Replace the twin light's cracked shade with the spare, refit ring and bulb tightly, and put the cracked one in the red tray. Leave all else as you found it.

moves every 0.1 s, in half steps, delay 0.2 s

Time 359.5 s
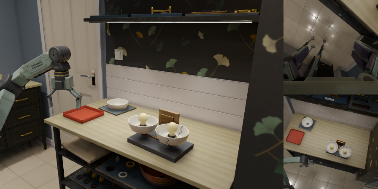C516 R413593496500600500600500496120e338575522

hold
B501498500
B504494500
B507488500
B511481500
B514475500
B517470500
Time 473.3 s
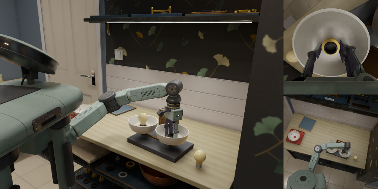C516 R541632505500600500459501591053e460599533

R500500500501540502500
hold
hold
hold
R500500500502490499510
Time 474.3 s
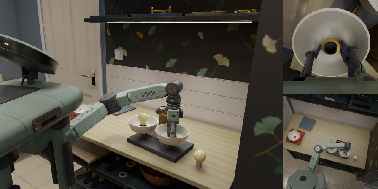C516 R541632505500600500502500600063e460600533

R500500500499390498500
R500500500500388500500
R500500500498386501500
R500500500499390498500
R500498500499388498500
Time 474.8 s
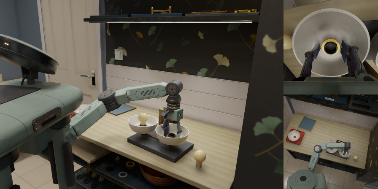C516 R541632505500600500421500561063e459596533

R500500500500386500500
R500500500500388500500
R500500500500386500500
R500498500499386498500
R500500500499386498500e498496501
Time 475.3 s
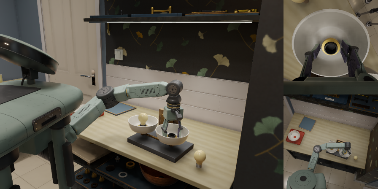C516 R541632505500600500406500467063e457591532

R500500500497388499500
R500500500498390501500e501504502
R500500500500388500500e502502499
R500500500500388500500
R500500500500386500500e501506502
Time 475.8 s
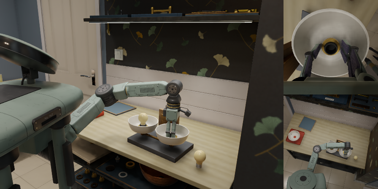C516 R541632505501600500468500405063e456589531

R500498500500386500500
R500502500499386498500e498498501
R500500500500388500500e498502501
R500500500500388500500
R502500499498390501500e498494497
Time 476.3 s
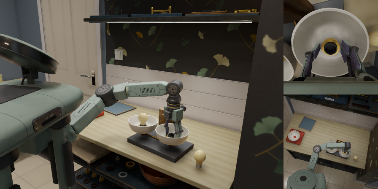C516 R541632505501600500571500429063e456589531

R500500500499386498500e499504503
R500500500499386498500
R500500500500388500500
R500498500498390501500
R500500500500408500500
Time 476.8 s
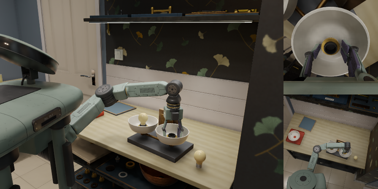C516 R541632505501600500599499512063e456589531

R499500503500430500500
R500500500500462500500
hold
hold
hold
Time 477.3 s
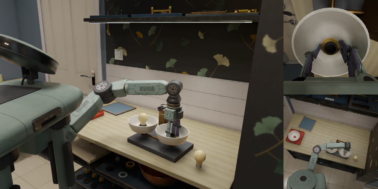C516 R541631505500600500559499581063e455584529

R499500498500510500487
R499500498500524500500
R500500500500548500500
R501500502500570500500
R501500502500590500500
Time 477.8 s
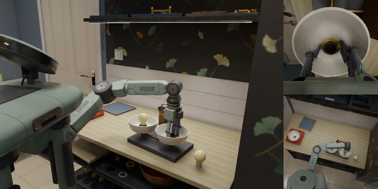C516 R541631505501600500564499577059e455584529

R501500502500600500500e511530512
R501500502500604500496
R501500502500606500500
R501500502502608499500
R501500502502610499500
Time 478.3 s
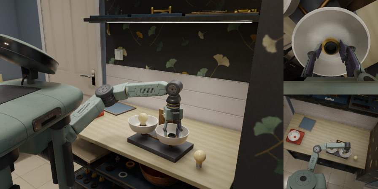C516 R541632505500600500600500510053e456590531

R501500502500608500500
R501500502500608500500
R503500501502606499500
R503500501502604499500
R503500501502606499500
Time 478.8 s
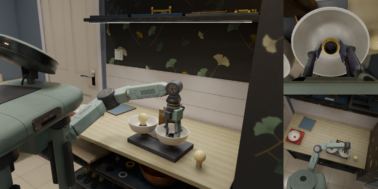C516 R541632505500600500564499423053e458595533

R503500501502608499500
R503500501502606499500
R502500499502606499500e503504501
R502500499502608499500e499494498
R502500499502608499500
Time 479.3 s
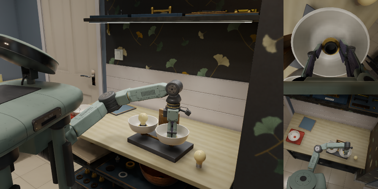C516 R541632505500600499475499403053e460599534

R502500499502606499500
R502500499502608499500
R502500499502608499500e497494499
R500500500501604497500
R500500500499594498500
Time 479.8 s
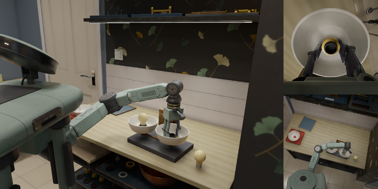C516 R541632505500600500406500466053e460600533

R500500500500584500500
R500500500500570500500
R500500500500560500500e494488499
R500500500500556500500e492480498
R500500500500556500500
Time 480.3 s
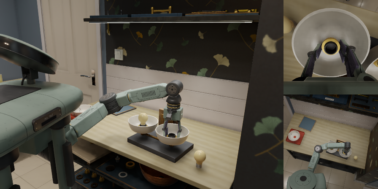C516 R541632505500600500410500544053e461601534

R500500500500558500500
R500500500500556500500
R500500500500556500500
R500500500500554500500
R500500500502556499500
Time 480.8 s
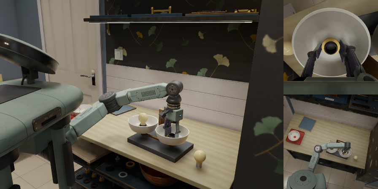C516 R541632505500600500443500582052e460599533

R498500501500556500500
R500500500500492500500
hold
hold
hold
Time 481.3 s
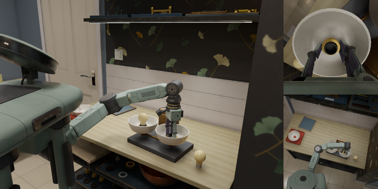C516 R541632505500600500474500596053e461601534

hold
R501500502500512500500
R501500502500526500500
R501500502500522500500
hold
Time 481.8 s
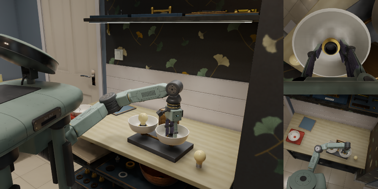C516 R541632505500600500471500596052e460600534

hold
R503500501502510499500
R503500501502514499500
hold
hold
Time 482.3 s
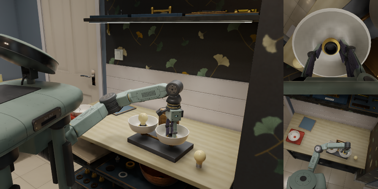C516 R541632505500600500480500598053e461601534

R500500500500500500500
hold
hold
hold
R500500500500500500512
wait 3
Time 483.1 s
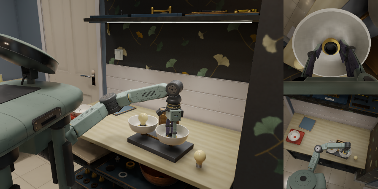C516 R541632505500600500482500598054e461601534

hold
hold
R503486501500488500500
R503470501499472498500
R502446499499448498500
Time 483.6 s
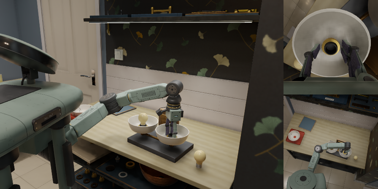C516 R541632505500600500482500598065e461601534

R502432499500430500500
R509426492500420500500
R520438480500420500500
R538456463500416500500
R552478449500414500500
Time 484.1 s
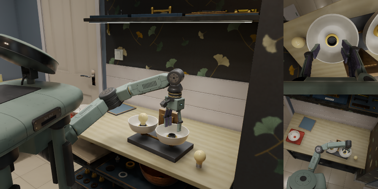C516 R542617504501600499433501575065e462592528

R558496442500414500500
R558508442500416500500
R558516442500414500500
R558524442502414499500
R556534446502412499500
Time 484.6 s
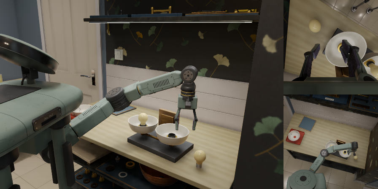C516 R556613490500600499400500508065e473587511

R549540451499416498500
R541546461499422498500
R532546472502432499500
R519540482502448499500
R509528492499468498500
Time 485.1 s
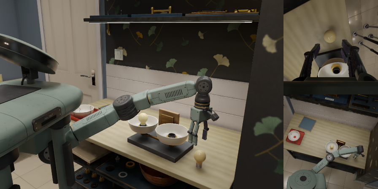C516 R568623478500600500421500438065e484592494

R502514499499484498500
hold
hold
hold
R498520501500490500511
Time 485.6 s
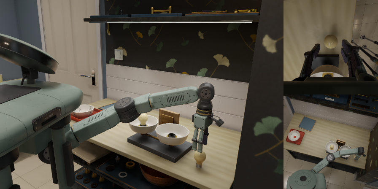C516 R570628476501600500436500423065e485594493

R498542501500478500500
R499562503498468501500
R500568500498464501500
R500560500500468500500
R500542500500478500500
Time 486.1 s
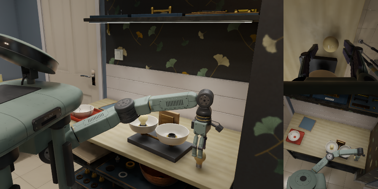C516 R570637477500600500450500413076e485597498

R498520501
R500506500500496500500
hold
hold
R500500500500500500473
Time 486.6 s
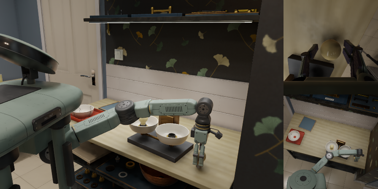C516 R570645477500600500463500407076e484601502

hold
R502500499
hold
hold
hold
hold
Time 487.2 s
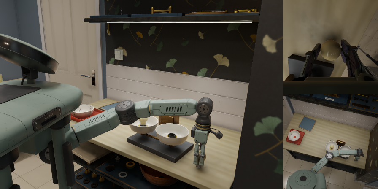C516 R570645476500600500463500407055e485601501

hold
R500486500500486500496
R500470500498468501500
R498448501500446500500
R496434505501428502500
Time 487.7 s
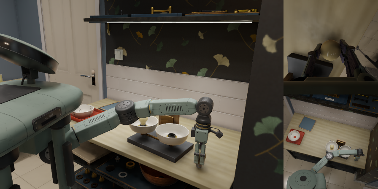C516 R570643476500600500469500405051e485600501

R491426508501420502500
R486422512500414500500
R480424520500412500500
R475428524500412500500
R471434529500414500500
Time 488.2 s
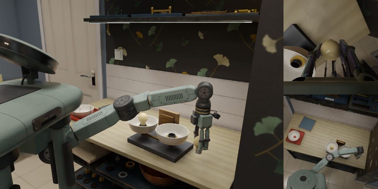C516 R568625478500600500535500406051e484593495

R467438534501416502500
R462442540501412502500
R458450542500414500500
R453458545500414500500
R449466550498414501500
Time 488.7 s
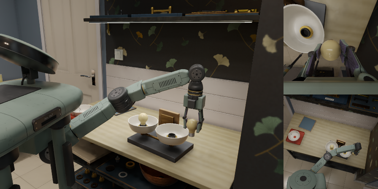C516 R561610486500600500587500451051e478584497

R446478553498412501500e456486560
R444490554498414501500e453496567
R451512549499418503500e451502564
R457528543501420502500e452500558
R472542526501430502500
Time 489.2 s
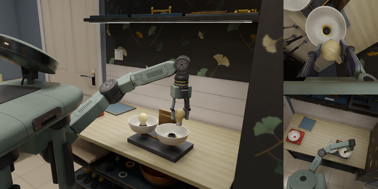C516 R546603500500600500594500533051e466578512

R486548512498438501500
R496544505498450501500
R498536501500460500500
R500524500500472500500
R502516499500482500500
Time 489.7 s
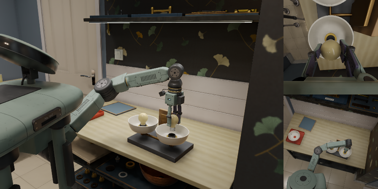C516 R541613505499600500563501578051e457579523

R500508500500492500500
R500502500
hold
hold
hold
R500502500
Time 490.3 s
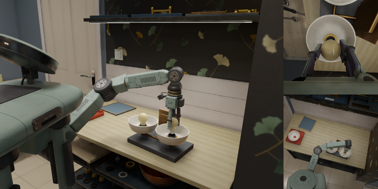C516 R541616505499600500554500584051e456579524

R500506500502498499500
R500508500
R500510500
R498510501
R498512501
R500512500
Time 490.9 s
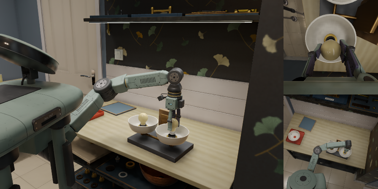C516 R541617505500600501553500585051e456580524

R500512500
R500512500
R500510500
R500500500
hold
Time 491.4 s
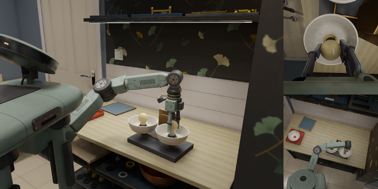C516 R541620505500600501553499585051e455580525

hold
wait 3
R500500500500502500500
R500500500500512500500
R500502500498526501500
R500502500498550501500
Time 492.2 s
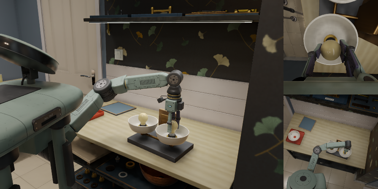C516 R541620505500600501553499585051e455580525

R500502500500572500500
R500502500500592500500
R500502500498606501500
R500502500498612501500
R500502500500612500500
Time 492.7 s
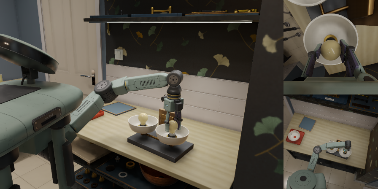C516 R541620505500600501588499548051e456583527

R500502500501614502500
R500502500501614502500
R500502500501612502500
R500502500501612502500
R500502500501612502500
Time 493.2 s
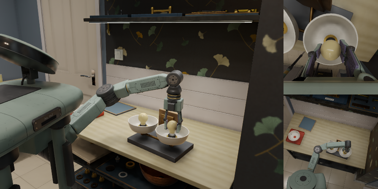C516 R541620505501600500587499451051e458588529

R500502500501614502500
R500502500501614502500
R498502501501616502500
R498502501503614501500e511522502
R498502501503612501500e503508501
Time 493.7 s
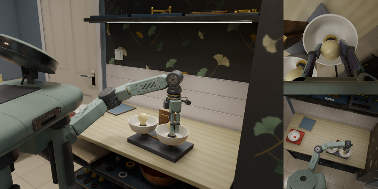C516 R541621505501600499506499400051e460593530

R498502501503612501500e497494499
R498502501502614499500
R498502501502612499500
R498502501502612499500e497498502
R498502501502612499500e494490502
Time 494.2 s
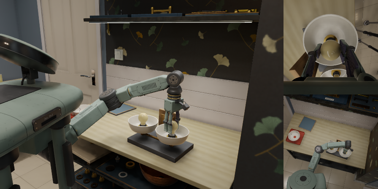C516 R541621505500600500418500442051e462595530

R499502503502612499500
R499502503500612500500
R499502503500612500500e496496501
R501502502500612500500
R501502502500614500500
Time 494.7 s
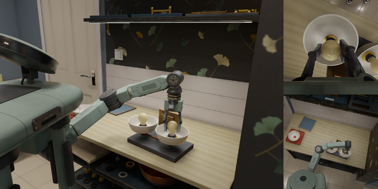C516 R541621505500600500408500539051e462595530

R501502502500612500500
R501502502500608500500
R501502502500592500500
R501502502500570500500
R501502502500540500500
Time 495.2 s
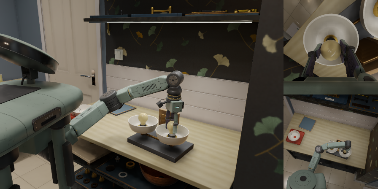C516 R541621505500600500482500598051e462596530

R501502502500514500500
hold
hold
R501502502500488500510
R501500502500474500500
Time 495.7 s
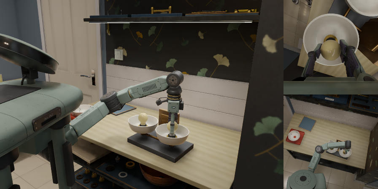C516 R541621505500600500516500599051e463597530

R501500502500450500500
R500500500500426500500
R499500498500406500500
R499498498500394500500
R500498500500390500500
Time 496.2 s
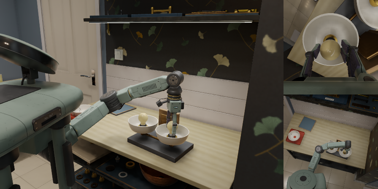C516 R541621505500600500483500599061e462596530

R500500500499390498500
R500500500501390497500
R500500500500390500500
R500498500500388500500
R500500500500388500500
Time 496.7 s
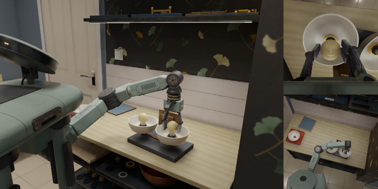C516 R541621505500600500409500541061e460593530

R500500500500388500500
R500500500499388498500
R500500500499388498500
R500500500500386500500
R500500500500386500500
